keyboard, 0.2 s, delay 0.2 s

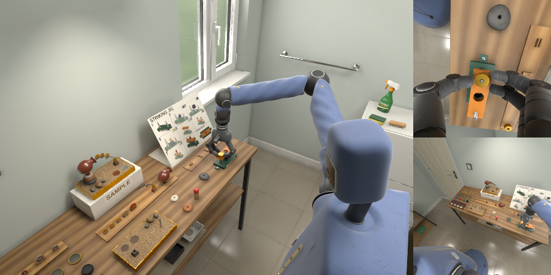R 77 919 1133, 0 100 0, -87 0 49, 30, tips 0 -27 158, 15 26 160, -15 25 160. Base. Camera 995, 0 58 82, 100 0 0

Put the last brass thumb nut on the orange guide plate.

> d3 r15 w12 i4 q12 j1 z6 thumb 0 -3 0 index 0 3 0 middle 0 3 0
